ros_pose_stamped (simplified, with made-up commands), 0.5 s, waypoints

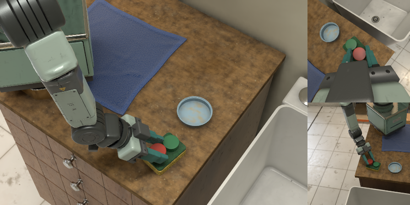R 331 259 67, -3 68 -73, 100 3 0, 40. Camera 930 167 1137, -56 8 -82, 15 99 -1
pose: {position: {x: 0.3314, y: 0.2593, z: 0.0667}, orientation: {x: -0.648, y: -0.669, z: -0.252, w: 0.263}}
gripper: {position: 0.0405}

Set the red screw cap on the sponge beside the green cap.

pose: {position: {x: 0.3314, y: 0.2583, z: 0.0557}, orientation: {x: -0.666, y: -0.651, z: -0.259, w: 0.256}}
gripper: {position: 0.0354}
